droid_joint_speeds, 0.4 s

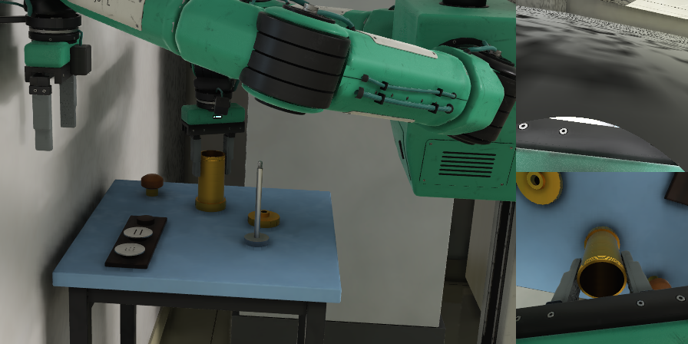R joints 90 36 -94 119 -93 86 148, 472 -106 78, 0 0 -100, 91 42 0, 49. L joints 110 50 -96 85 102 -100 35, 639 353 261, 0 0 -100, 0 -100 0, 110. Torso joints 536. Camera 335 1450 557, 3 -95 -30, -100 -4 4

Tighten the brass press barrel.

[-0.02, 0.00, 0.02, 0.00, -0.01, 0.01, 0.56, 0.64, 0.00, 0.00, 0.00, 0.00, 0.00, 0.00, 0.00, 0.00, 0.000]
